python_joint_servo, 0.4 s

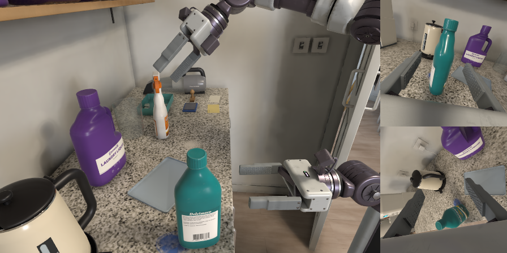R joints 138 74 -116 124 -83 -23 22, 515 -470 1269, 67 -28 -68, -72 -46 -52, 86. L joints 22 1 -75 97 37 -22 -172, 499 -222 1082, 79 -61 1, -61 -79 -4, 88. Torso joints 863. Camera 806 1 1426, -52 -70 -49, -79 61 -4
right.servo_j([2.401, 1.300, -2.022, 2.169, -1.456, -0.400, 0.390])
right.gripper.move(0.086)
left.servo_j([0.383, 0.011, -1.311, 1.691, 0.640, -0.377, -3.001])
left.gripper.move(0.088)
torso.move(0.863)

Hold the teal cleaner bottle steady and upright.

right.servo_j([2.405, 1.257, -2.057, 2.150, -1.458, -0.391, 0.471])
left.servo_j([0.550, -0.020, -1.591, 1.583, 0.924, -0.456, -2.859])
